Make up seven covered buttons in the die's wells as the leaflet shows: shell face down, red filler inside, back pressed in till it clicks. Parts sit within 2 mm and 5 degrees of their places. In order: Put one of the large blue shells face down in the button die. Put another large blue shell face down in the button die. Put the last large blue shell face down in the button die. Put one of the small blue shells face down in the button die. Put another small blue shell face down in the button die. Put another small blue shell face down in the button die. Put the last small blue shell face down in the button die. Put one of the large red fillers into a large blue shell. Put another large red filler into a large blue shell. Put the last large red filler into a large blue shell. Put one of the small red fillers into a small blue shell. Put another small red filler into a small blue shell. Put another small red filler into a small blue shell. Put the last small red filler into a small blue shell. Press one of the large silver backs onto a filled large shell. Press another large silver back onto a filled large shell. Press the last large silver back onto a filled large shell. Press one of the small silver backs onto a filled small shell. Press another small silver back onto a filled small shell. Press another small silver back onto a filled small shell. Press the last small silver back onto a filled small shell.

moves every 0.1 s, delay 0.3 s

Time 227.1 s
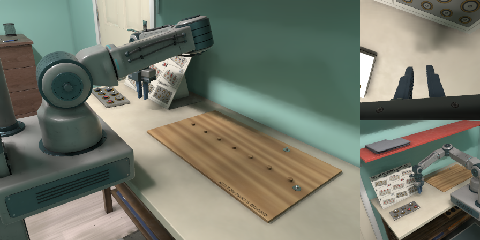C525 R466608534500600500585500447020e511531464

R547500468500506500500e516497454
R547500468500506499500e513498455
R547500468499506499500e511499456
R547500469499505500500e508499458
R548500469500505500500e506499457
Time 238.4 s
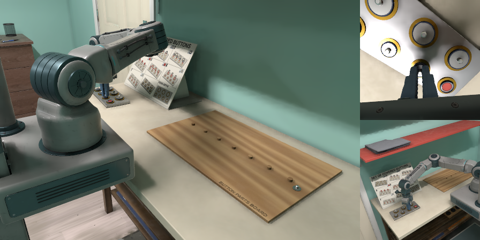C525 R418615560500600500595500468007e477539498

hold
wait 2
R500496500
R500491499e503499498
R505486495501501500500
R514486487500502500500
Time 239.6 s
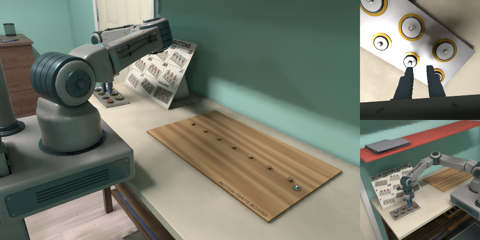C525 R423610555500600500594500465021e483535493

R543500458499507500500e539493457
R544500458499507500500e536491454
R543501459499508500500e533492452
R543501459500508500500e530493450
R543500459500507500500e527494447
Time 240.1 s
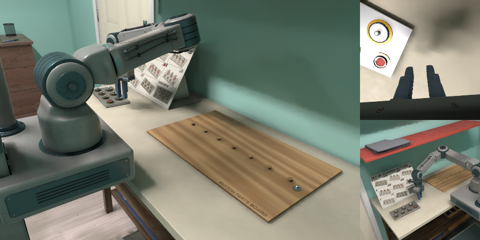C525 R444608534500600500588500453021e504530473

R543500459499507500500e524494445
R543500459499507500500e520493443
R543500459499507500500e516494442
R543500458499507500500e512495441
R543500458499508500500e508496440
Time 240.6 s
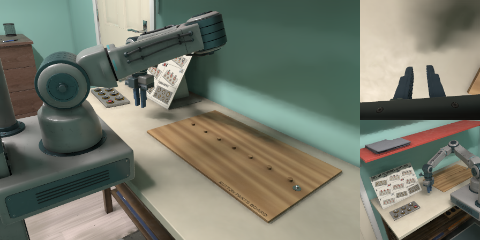C525 R465608512500600501581501442021e518526446

R543500459500508499500e504496440
R543500459500507499500e500497441
R542500459499507500500e497497441
R543500459499507500500e493498443
R543500459500508500500e489498446
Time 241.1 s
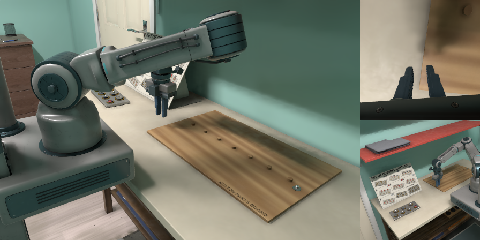C525 R487608491500600500573500431021e524524415

R543500459500508500500e487499449
R542500459500507500500e485499453
R542500459499507500500e484500457
R543500459499507500500e483501461
R543500460500508499500e483502465
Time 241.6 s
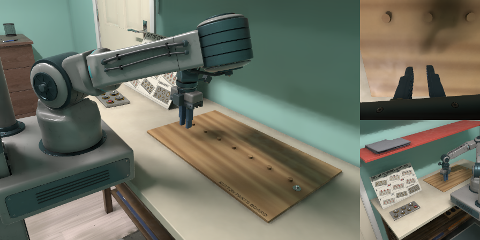C525 R507608471500600501564501423021e519523386

R543500460500508499500e484503469
R543499459500507500500e485503473
R543500459500507500500e486503477
R543500459500507499500e488504481
R543500459499507499500e490505484
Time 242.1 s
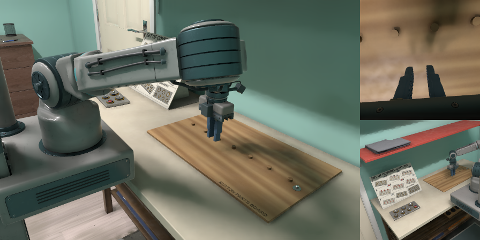C525 R530608447500600500552500415021e510524366

R543499459499508500500e492506487
R543500459500508500500e494506490
R543501460500507499500e497508493
R543504460500507499500e500510496
R540507463500507499500e503513499
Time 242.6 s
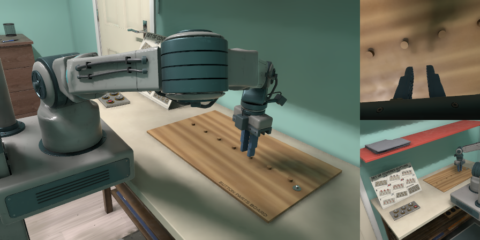C525 R552608425499600500541500409021e504527356

R535510467500508499500e504512501
R527510475499507499500e505511503
R519507483499504500500
R510504491500502500500
R504501496
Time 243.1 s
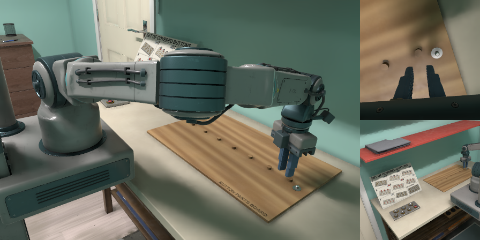C525 R572611405500600501529501404021e504532354

hold
hold
R500505500
R501510500
R501512501
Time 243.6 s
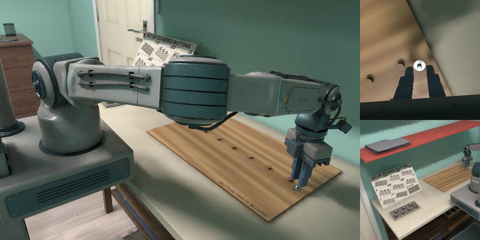C525 R577613400500600500524501403021e505535355

R500509501
R499505500
R500502500
hold
hold
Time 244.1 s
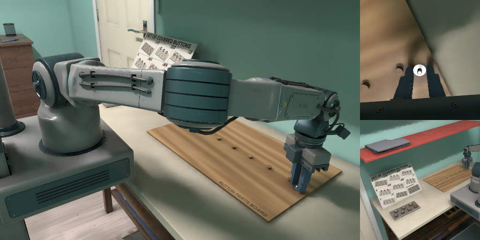C525 R578617400500600500524500403021e506536355

R500500500500500500479
hold
hold
hold
R499499500
R499494500
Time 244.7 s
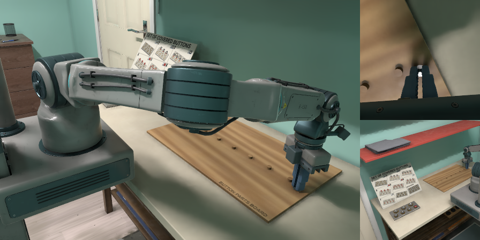C525 R578618400500600500524500403006e506537355

R499488501e498494499
R493483507500498500500e497492498
R484481515500496500500e495488497
R473483524499494500500e494485497
R465488532500493500500e495486498
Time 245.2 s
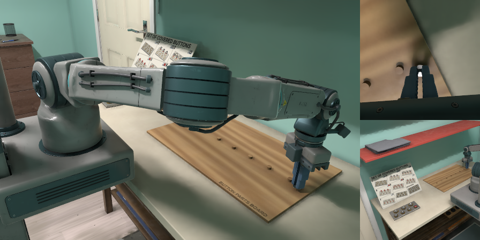C525 R577615400500600500524500403007e506535355

R460494537500493500500e497488500
R457498539500493501500e500489504
R456500540500492501500e502492506
R457500540500492501500e504494507
R457500540500492501500e507495511
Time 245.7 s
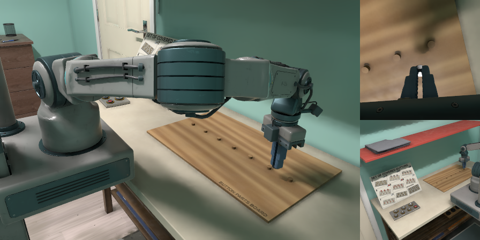C525 R564608413501600500534500406007e503529354

R457500539500492501500e509495514
R457501539500492500500e511495518
R457500539501492500500e512496520
R457500540501492501500e514497524
R457500540500493501500e516498529
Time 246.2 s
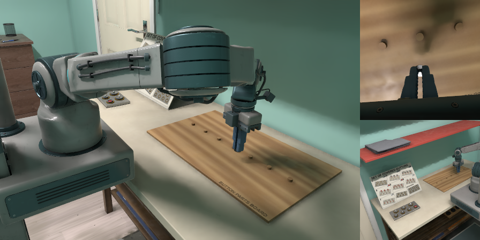C525 R542608434500600499547499412007e506525359

R457500540500493500500e517498533
R457500539500492500500e517499536
R457500539500492500500e517499540
R458501539500492501500e516500545
R457500540501492501500e514501548
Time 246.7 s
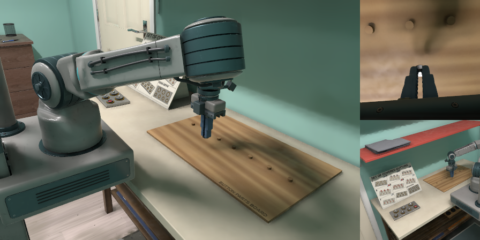C525 R520608455500600500558499419007e514523373

R457500540501492501500e512502551
R457500539500492500500e510502555
R458500539500493500500e507504557
R457500540500493500500e503503560
R457500540501492500500e498503561
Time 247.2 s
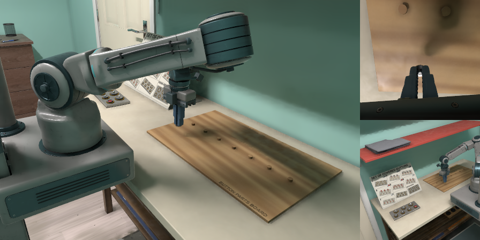C525 R499608476500600500569500428007e522523396

R457500540501492500500e494503560
R458500539501492501500e490505559
R458499539500492501500e487506558
R457499539500492500500e483506558
R457500540500492500500e480507556
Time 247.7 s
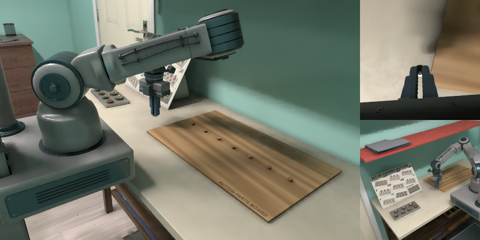C525 R477608497501600500579499438007e523524428

R457500540501492500500e476506554
R457500540501493500500e473506551
R457499539501493500500e470506548
R457500539500492500500e467507546
R458500539501492500500e465507543
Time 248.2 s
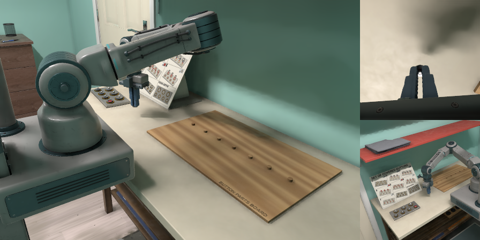C525 R455608518500600499587500450007e514527458

R460501537501492501500e466509538
R465501532501493501500e468509532
R473502525500494500500e475508523
R481503517501496500500
R490505509
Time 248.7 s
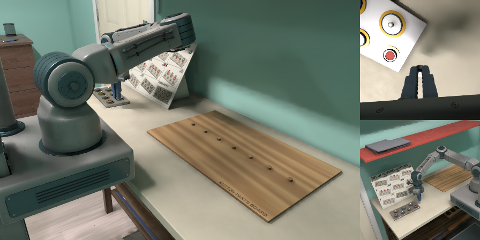C525 R434609539500600500593500462007e497531481

R497506503
R501505500
R501503500
hold
hold
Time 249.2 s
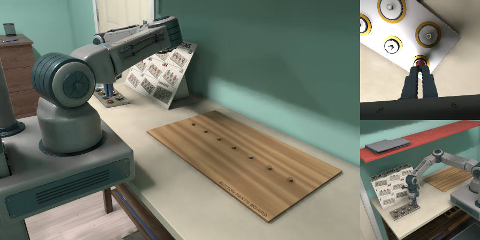C525 R426611547500600500595500468007e489534489

hold
R500505500
R500509500
R500510501
R500507501
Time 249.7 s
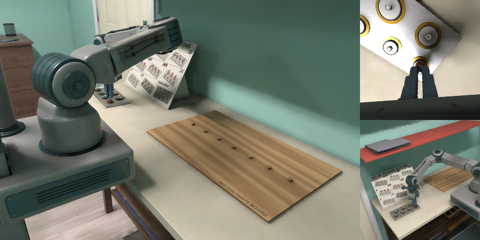C525 R426612547500600500595500468007e489534489

R499505500
R500504500
R500504500
hold
R500501500
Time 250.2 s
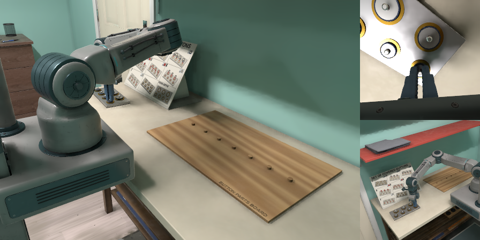C525 R426615547500600500595500468007e488536490

R500498500e501503500
Re501503500
hold
hold
hold
R500501500
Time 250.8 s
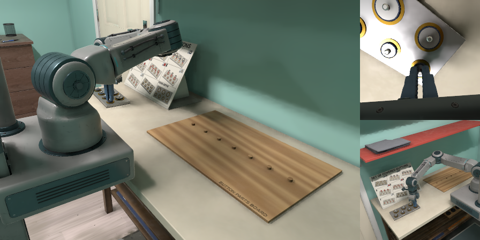C525 R426615547500600500595500468007e489537490

hold
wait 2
R500500500500500500540
R500500500500500500540
R500500499500500500540
R501500499500500500524
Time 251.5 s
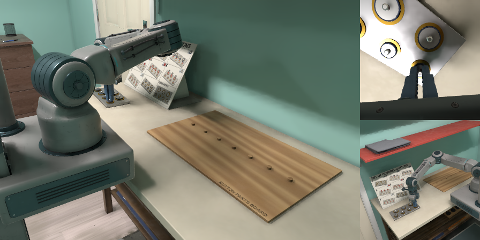C525 R426615547500600500595500468007e489537490

hold
hold
R500497500
R500491500
R499484500
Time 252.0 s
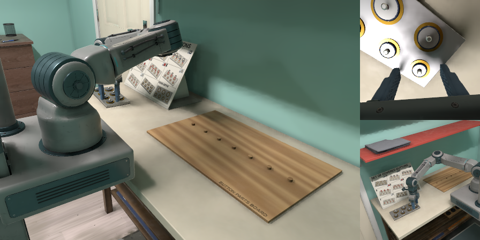C525 R426615547500600500595500468064e489537489

R499477500
R498470502e498485498
R497464504e496484499
R494461509e491484502
R490461516e485485506
